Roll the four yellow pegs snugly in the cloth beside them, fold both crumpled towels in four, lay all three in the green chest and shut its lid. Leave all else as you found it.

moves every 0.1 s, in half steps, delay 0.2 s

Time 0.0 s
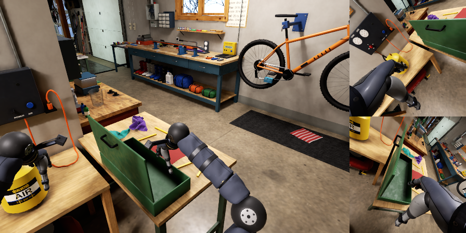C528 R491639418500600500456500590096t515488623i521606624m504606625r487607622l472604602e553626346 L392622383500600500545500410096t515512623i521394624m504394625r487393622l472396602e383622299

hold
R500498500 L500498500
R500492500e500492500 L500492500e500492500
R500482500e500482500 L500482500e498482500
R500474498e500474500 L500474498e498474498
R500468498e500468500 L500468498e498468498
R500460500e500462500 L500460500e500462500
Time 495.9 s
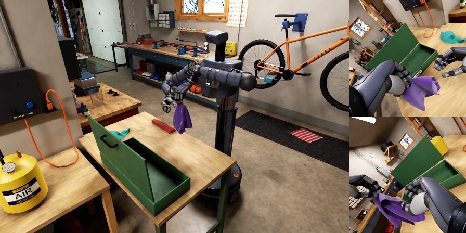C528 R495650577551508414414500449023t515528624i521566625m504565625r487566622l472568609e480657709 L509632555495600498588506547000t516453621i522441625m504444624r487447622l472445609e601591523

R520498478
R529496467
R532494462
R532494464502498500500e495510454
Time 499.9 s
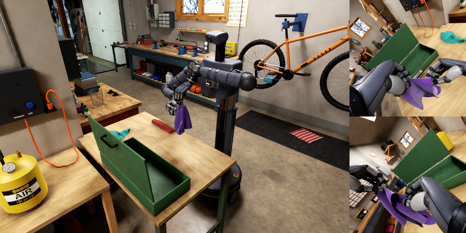C528 R503652565552509415414500448001t515539624i521554626m504555625r487549622l472551609e481664695 L509633555495600498588506547000t516453621i522441625m504444624r487447622l472445609e601592523

R491528493
R493532493
R495530494
R495532494
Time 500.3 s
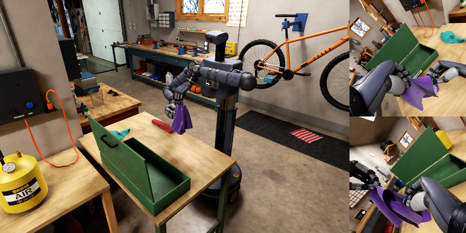C528 R501659564551509414414500449001t515539624i521554626m504555625r487549622l472550609e484668695 L509633555495600498588506547000t516453621i522441625m504444624r487447622l472445609e601592523

R495530494
R495530494
R495530494
R497532494e514512498
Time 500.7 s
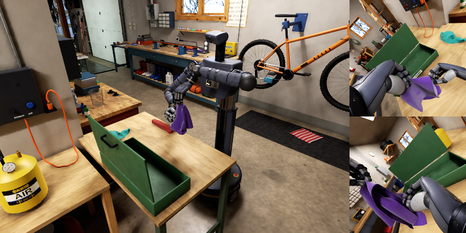C528 R500666562551509414414500449000t515539624i521553626m504555625r487549622l472550609e488671695 L509633555495600498588506547000t516453621i522441625m504444624r487447622l472445609e601592523

R500530496e516514498
R500530496e518516498
R498532496e518516498
R498530496e520516498
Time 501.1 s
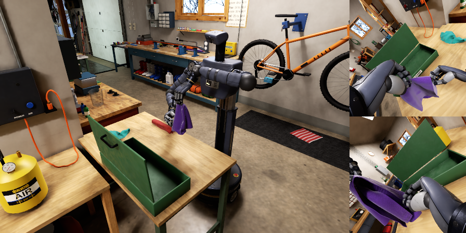C528 R499673561551509414414500449000t515539624i521553625m504555625r487549622l472550609e491674694 L509633555495600498588506547000t516453621i522441625m504444624r487447622l472445609e601592523

R500528498e520516498
R502524498e516512498
R502516498e512508497
R500510498e508506499
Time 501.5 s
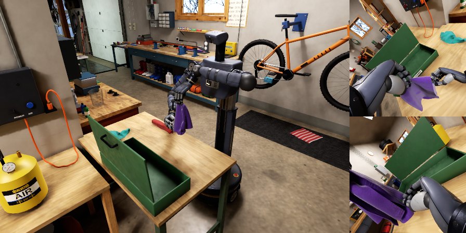C528 R499678561551509414414500449000t515539624i521553625m504555625r487549622l472550609e495677694 L509633555495600498588506547000t516453621i522441625m504444624r487447622l472445609e601592523

Re502502500
hold
hold
hold
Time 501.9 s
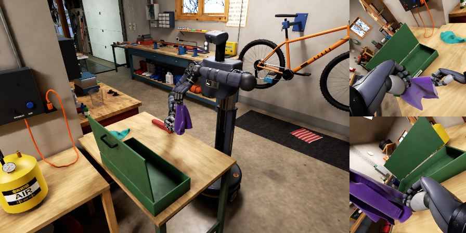C528 R499679560551509414414500449000t515539624i521553625m504555625r487549622l472550609e496678693 L509633555495600498588506547000t516453621i522441625m504444624r487447622l472445609e601592523

hold
R492502499498500502500t500499500i500501500m500501500r500501500l500502500
R483504496t500492501i500509501m500508501r500509501l499508501
R487502495t500482500i500515500m500516500r500519501l498522501
Rt500479500i500517500m500519500r500522500l499525500
R500500500i500517499m500515499r500521499l501516499
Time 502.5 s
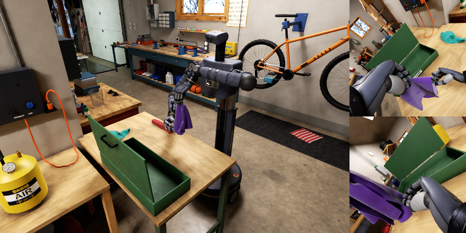C528 R497680560551509414414499449015t515531625i521561626m504563626r487558623l471560611e496678693 L509633555495600498588506547000t516453621i522441625m504444624r487447622l472445609e601592523

Ri500511500m500508500l501509499
Rl501505499
hold
hold
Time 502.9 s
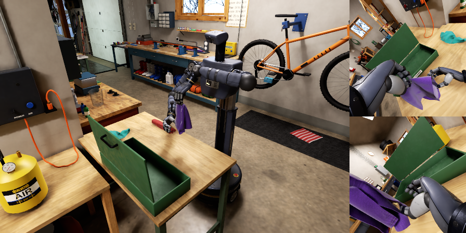C528 R497680560551509414414499449045t515517625i521577625m504577625r487578622l472577610e496678693 L509632555495600498588506547000t516453621i522441625m504444624r487447622l472445609e601592523

hold
hold
hold
hold
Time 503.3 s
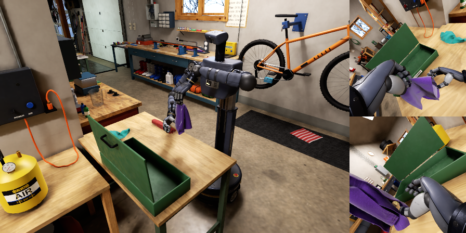C528 R497680560551508414414499449046t515516625i521577626m504577625r487579622l472580609e496678693 L509633555495600498588506547000t516453621i522441625m504444624r487447622l472445609e601592523

hold
hold
hold
hold
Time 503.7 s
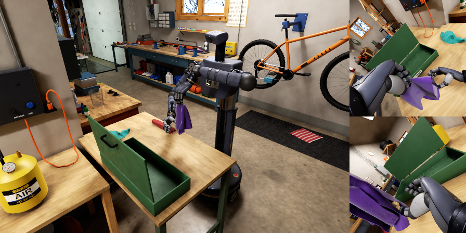C528 R497680560551508414414499449046t515516625i521577626m504577625r487579622l472580609e496678693 L509633555495600498588506547000t516453621i522441625m504444624r487447622l472445609e601592523

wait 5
R502500500502498500500t500504500i500499500m500499500r500494500l500494500
R506502499t501509499i500496499m500498499r500493500
R508504499t500504500i500498500m500499500l500495500
R508504499t501511498i500494499m500497499r500497500l500497500
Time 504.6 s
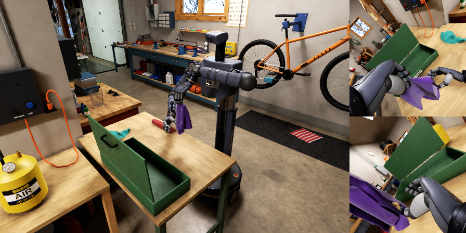C528 R497680560551509415414500448044t515518625i521577626m504577625r487576622l472577609e495677693 L509632555495600498588506547000t516453621i522441625m504444624r487447622l472445609e601592523

R506502499t500501500i500498500m500497500l500499500
R506502499t500502500i500496500m500496500r500497500l500497500
R506500499i500497501m500496501
R506500501t500502500i500496500m500496500r500496500l500496500
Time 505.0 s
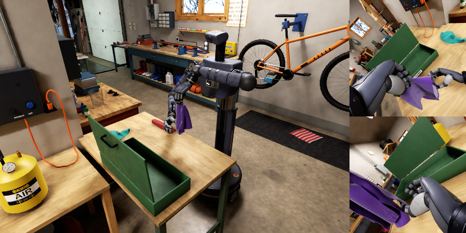C528 R499681559552509415414500448032t516526624i521572625m504574625r487571622l472573609e496678692 L509632555495600498588506547000t516453621i522441625m504444624r487447622l472445609e601592523

R506500503i500495500m500495500l500497500
R504500504t500503501i500495500m500495500r500496500l500496500
R504500502i500496500m500495500l500497500
R504500502t500503500i500495500m500495500r500496500l500495500
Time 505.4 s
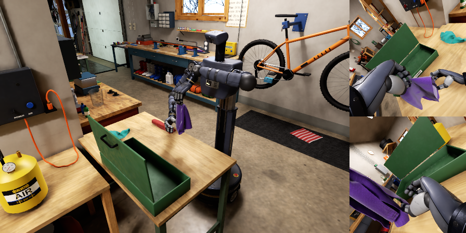C528 R500681560552509415414500448026t515527624i521567625m504568625r487567622l472569609e497679693 L509633555495600498588506547000t516453621i522441625m504444624r487447622l472445609e601592523

R504498504t500503499i500498500m500499500r500495500l500494500
R504500504t500511497i500494498m500498499r500494500l500495500
R506500503t499502500i500497500m500497500r500497500
R506500503t499502501i500496500m500496500r500497500l500497500
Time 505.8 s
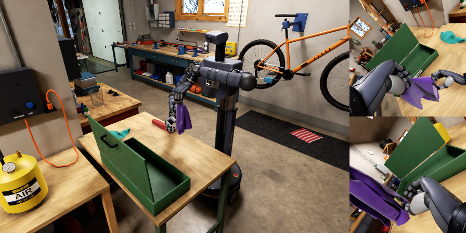C528 R501681560551509415414500448016t516532624i521561625m504564625r487561622l472562609e497679693 L509633555495600498588506547000t516453621i522441625m504444624r487447622l472445609e601592523

R504500504t500500501m500496500
R504500504t500503500i500496500m500495500r500495500l500495500
Rt500505500i500496500r500495500l500495500
R504500502i500496500m500496500r500494500l500495500
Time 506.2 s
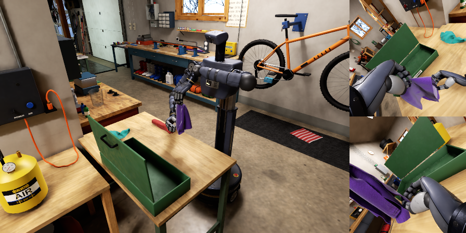C528 R502681561552509415414500448009t515534624i521558625m504559625r487558622l472559609e498679694 L509632555495600498588506547000t516453621i522441625m504444624r487447622l472445609e601592523

Rt500504500i500495500m500495500r500494500l500495500
Rt500504500i500496500r500494500l500495500
Rt500504500i500495500m500495500l500495500
Rt500505500i500494499m500495500
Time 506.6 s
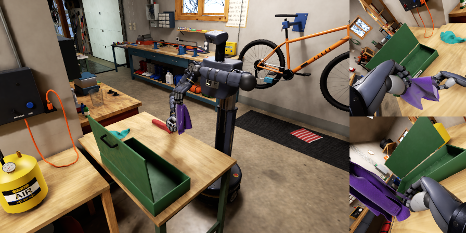C528 R502681561552509415414500448000t515539625i521553626m504553625r487549622l472552609e498680694 L509632555495600498588506547000t516453621i522441625m504444624r487447622l472445609e601592523

Rt500507500m500495500
Rt501509497m500498498
Rt502522492i499488496m500494497
Rt503533485i498482492m501491495
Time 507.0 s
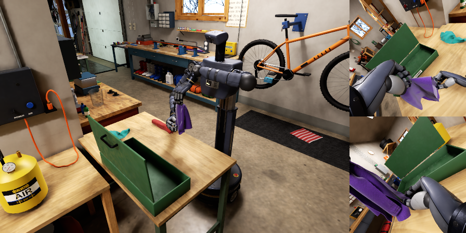C528 R502681561552509415414500448000t515538626i521551626m504551626r487547622l472549609e498680694 L509633555495600498588506547000t516453621i522441625m504444624r487447622l472445609e601592523

Rt504536482i497481491m501490495
Rt504535483
hold
hold
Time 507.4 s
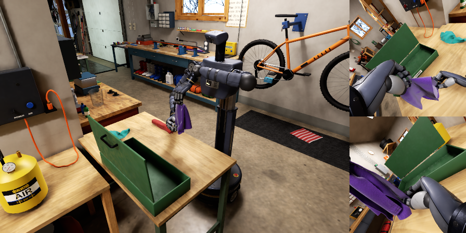C528 R502681561552509415414500448000t515541625i522550626m504550626r487547622l472549609e498680694 L509633555495600498588506547000t516453621i522441625m504444624r487447622l472445609e601592523

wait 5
R500496502 L500498500
R500490502e496488500 L500490500e500486502
R500478500e496476500 L500478500e500472502
R500466500e500466498 L500466502e500464500
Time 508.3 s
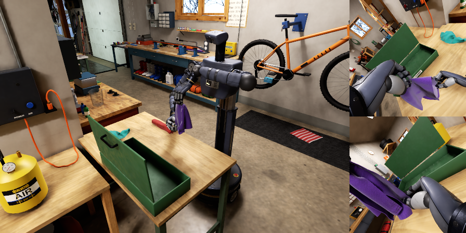C528 R502680561552509415414500448000t515541625i522551626m504550626r487547622l472549609e498679694 L509632555495600498588506547000t516453621i522441625m504444624r487447622l472445609e602590524

R502458500e498458500 L502458502e500458500
R502448500e494452501 L502448500e500454502
R500450500e494454501 L500450500e500454500
R498456500e498458500 L500456500e498458500
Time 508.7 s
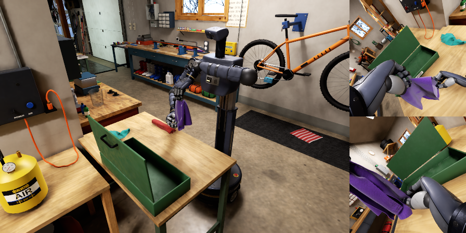C528 R503671561552509415414500448000t515541625i522551626m504550626r487547622l472549609e497670694 L509623555495600498588506547000t516453621i522441625m504444624r487447622l472445609e602582524

R498460500e500460500 L500460500e498460500
R500458500e500460500 L500458500e500458500
R502458502e500458500 L500458500e500458500
R500458502e500458500 L500458500e498458500
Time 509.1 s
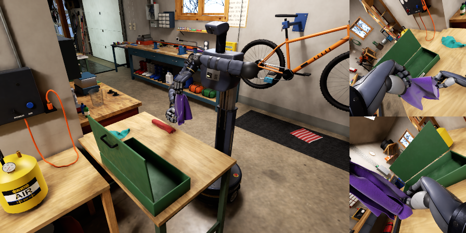C528 R502661561552509415414500448000t515541625i522551626m504550626r487547622l472549609e496661694 L509613555495600498588506547000t516453621i522441625m504444624r487447622l472445609e602572524

R500460500e500458500 L500458502e498458500
R500460500e502460500 L500458502e500458500
R500460500e502460500 L500460500e500460500
R500460500e500460500 L502460500e500460500
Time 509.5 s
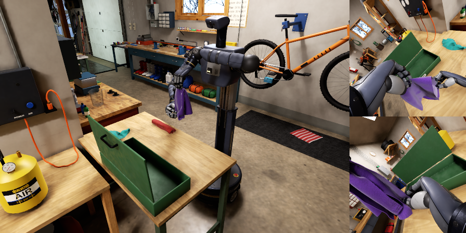C528 R502652561552509415414500448000t515541625i522551626m504550626r487547622l472549609e496651694 L509604555495600498588506547000t516453621i522441625m504444624r487447622l472445609e602563524

R500460500e500460500 L502460500e500460500
R500458500e500460500 L500458500e500458500
R500460500e500460500 L500460500e498460500
R500466500e504462500 L500466500e498462500
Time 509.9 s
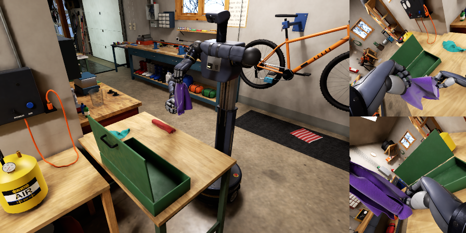C528 R502642561552509415414500448000t515541625i522551626m504550626r487547622l472549609e496643694 L509594555495600498588506547000t516453621i522441625m504444624r487447622l472445609e602554524

R500478500e510470501 L500478500e500470498
R500490500 L500490500
hold
hold
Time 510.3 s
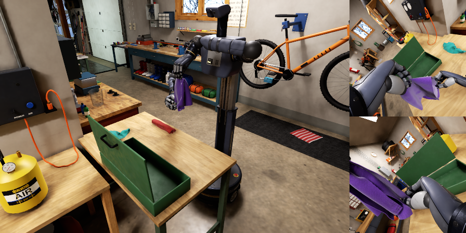C528 R502638561552509415414500448000t515541625i522551626m504550626r487547622l472549609e498636694 L509590555495600498588506547000t516453621i522441625m504444624r487447622l472445609e602548524

R500498500
hold
hold
hold
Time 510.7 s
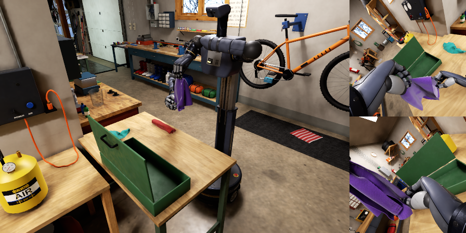C528 R502638561552509415414500448000t515541625i522551626m504550626r487547622l472549609e498637694 L509590555495600498588506547000t516453621i522441625m504444624r487447622l472445609e602549524

hold
hold
hold
hold
hold
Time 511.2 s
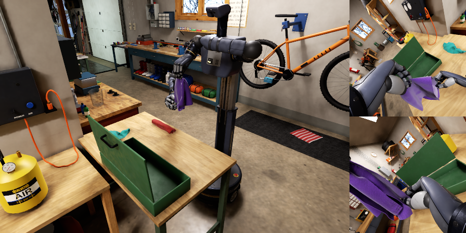C528 R502638561552509415414500448000t515541625i522551626m504550626r487547622l472549609e498637694 L509590555495600498588506547000t516453621i522441625m504444624r487447622l472445609e602548524

hold
hold
R496496502502500502500 L502502500
R489492507505498506500 L502504500502498502500
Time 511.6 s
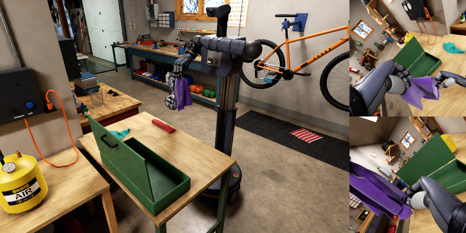C528 R502638561552509415414500448000t515541625i522551626m504550626r487547622l472549609e498637694 L509590555495600498588506547000t516453621i522441625m504444624r487447622l472445609e602548524

R479486512509496511500 L502510498506498503500
R472480517514494517500 L504514498508498503500
R466474520516494520500 L504518496509496505500
R464472520517494522500 L504518496511496507500
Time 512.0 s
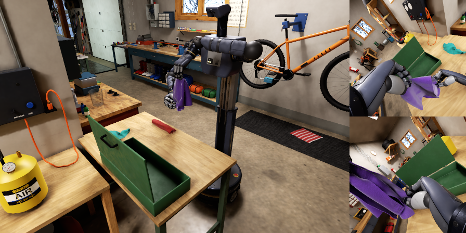C528 R499637563552516416416497446000t515541625i522551626m504550626r487547622l472549609e487628696 L509592555493600501588506548000t516453621i522441625m504444624r487447622l472445609e603551523

R466472520519494524500 L504520498511498505500
R468472520519492524500 L504520498511498505500
R470470517519492522500 L504520498511496507500
R471470515519492522500 L504518498511496507500
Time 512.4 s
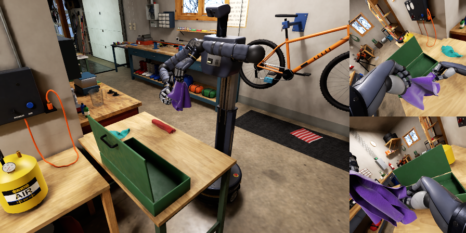C528 R491631568551538423420490441000t515542625i522551626m504550626r487547622l472549609e473609698 L510596555489599509586505550000t516453621i522441625m504444624r487447622l472445609e607555521

R475470511517492522500 L502518498511496505500
R479470508517494524500 L502520498511496505500
R483468506517494524500e477416488 L502520498511496507500
R486468504515494525500e483426488 L502520500511498507500
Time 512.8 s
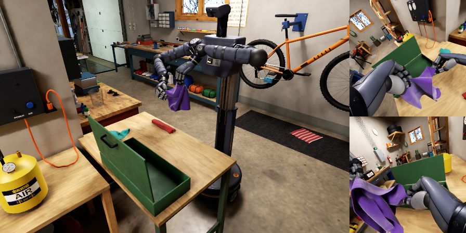C528 R486626571548554431424485436000t515542625i522551626m504550625r487547622l472549609e465590697 L510600554485598515585505553000t516453621i522441625m504444624r487447622l472445609e610560520

R488468501509496527500e489442491 L502520500509498507500
R492468501505498530500 L500520498509496507500
R492466501503498530500 L496520500511498507500
R492468503503498530500 L496520502511498507500
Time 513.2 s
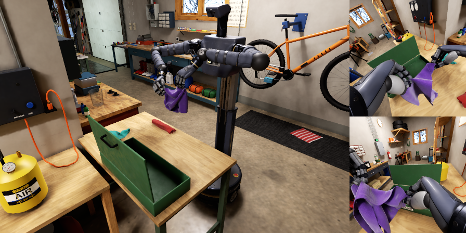C528 R482619572536569438431475432000t515542625i522551626m504550625r487547622l472549609e462577695 L510605554478595523583505556000t516453621i522441625m504444624r487447622l472445609e613564519

R492468501503498530500 L494520503511498507500
R494466501503498530500 L494518503509498507500
R496466500503496530500 L492520501509496507500
R496466498503496530500 L492520503511496507500e504514500
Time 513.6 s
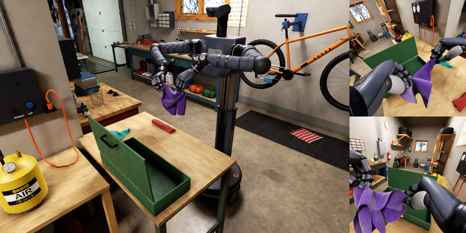C528 R480613572522576439438463431000t515542625i522551626m504550625r487547622l472549609e462572695 L509609555474592529582505557000t516453621i522441625m504444624r487447622l472445609e615569519

R496466498503498528500 L490520503511498507500
R496466500505498528500 L488520503509498507500
R496466500505498530500 L488522503511498509500
R498464498503498530500e501468490 L488520503511498509500
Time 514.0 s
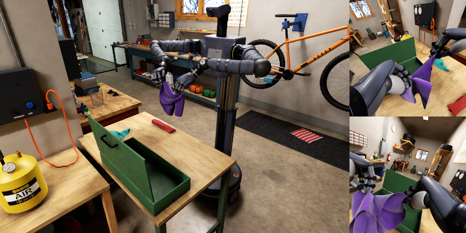C528 R478605572504582442450452428000t515542625i522551626m504550625r487547622l472549609e462566693 L506614556468588536580505559000t516453621i522441625m504444624r487447622l472445609e615572519

R500466498503498528500e501468492 L488518503509496507500
R500470498503498524500e503474490 L489516505507498505500
R500480498502500518500 L492512505506498503500
R500488500501500512500 L494506503504498504500
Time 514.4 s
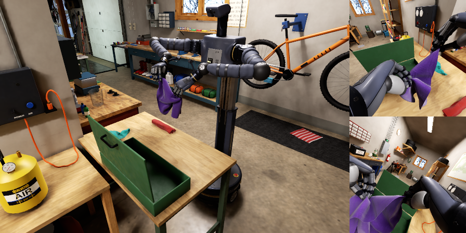C528 R477598572488582444462445426000t515542625i522551626m504550625r487547622l472549609e462559691 L503618557463583541579505561000t516453621i522441625m504444624r487447622l472445609e615577519

R500494500 L496504500
hold
hold
hold
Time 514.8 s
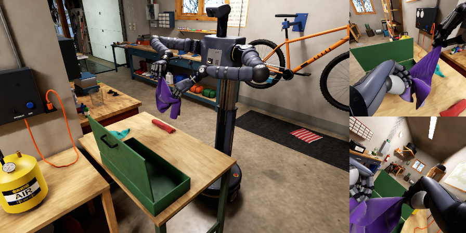C528 R477596572484582445465443426000t515542625i522551626m504550625r487547622l472549609e462558691 L502619557461582543579505562000t516453621i522441625m504444624r487447622l472445609e615579520

hold
hold
hold
hold
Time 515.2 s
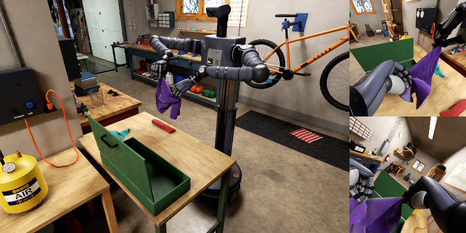C528 R477596572484582445465443426000t515542625i522551626m504550625r487547622l472549609e462558691 L502619557461582543579505562000t516453621i522441625m504444624r487447622l472445609e615579520

hold
hold
hold
hold
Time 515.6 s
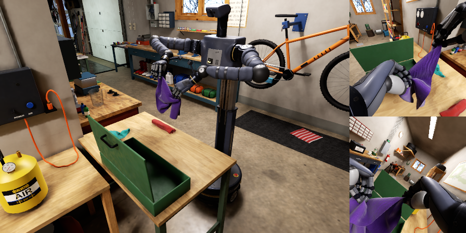C528 R477597572484582445465443426000t515542625i522551626m504550625r487547622l472549609e462558691 L502619557461582543579505562000t516453621i522441625m504444624r487447622l472445609e615579520

hold
L500500500500502498500t502487494i498512495m501503498r500497500l500497500
Lt500504501i499501499m500495500r500491500l499491500
L500500500500500500500t499518503i499493500m500489501r500491500l500491500
Lt500521503i500492500m500489501r500491500l500493500
Lt500518503i500492501r500492500l501492500
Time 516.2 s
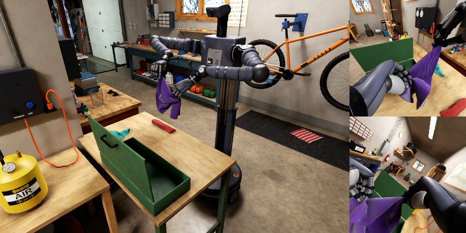C528 R477597572484582445465443426000t515542625i522551626m504550625r487547622l472549609e462558691 L502619557462582543579505561004t515458622i521440625m504439625r487440621l472438609e615578520

Lt500507501m500498500
Li500499500l500496500
hold
hold
